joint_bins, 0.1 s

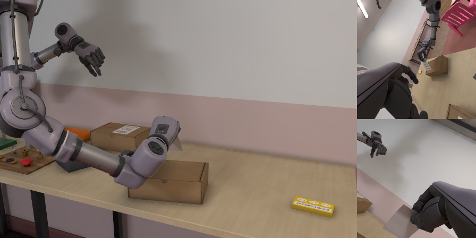R joints -14 31 71 -34 67 54, 401 -318 191, 56 63 -54, 35 40 84, 0, tips 15 40 123, 21 52 125, 5 53 125, -12 43 56, -28 40 51. L joints -10 34 134 -110 69 115, 332 127 335, 45 -18 -87, -5 97 -23, 41, tips 15 -8 118, 24 -84 120, 5 -44 74, -11 -40 66, -27 -38 59. Torso joints 587. Base. Camera -63 -1239 533, 47 84 -27, 87 -49 -1

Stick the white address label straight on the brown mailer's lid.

128 128 128 128 128 128 0 127 127 129 128 128 128 128 128 128 128 128 128 128 128 128 128 127 128 128 129 128 107 128 128 128 128 128 128 128 128 128 128 128 128 128 128 128 128 128 128 128
